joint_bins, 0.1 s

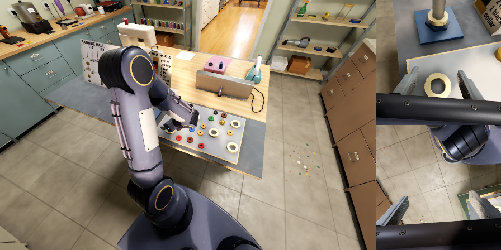R joints -32 -30 -3 104 -21 115 22, 179 -279 350, 0 0 -100, 0 100 0, 110. L joints 2 22 -6 127 -85 60 -37, 362 409 67, 7 70 -71, 100 -9 0, 69. Torso joints 505. Camera 33 43 653, 51 36 -78, 57 -82 0

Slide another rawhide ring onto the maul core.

128 128 128 128 128 128 128 255 124 128 131 131 130 130 129 159 128
